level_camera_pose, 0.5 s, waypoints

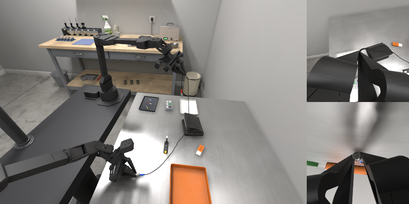R -84 610 276, 70 70 -16, -7 29 95, 13. L 157 354 677, 67 71 -21, -49 21 -85, 1. Camera 1478, -1 63 78, 100 1 0
R479653319570570484493529595013 L539589419567571479451521415001

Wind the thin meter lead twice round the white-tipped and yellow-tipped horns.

R479653319570570485492529595003 L540581420567571480446528420000
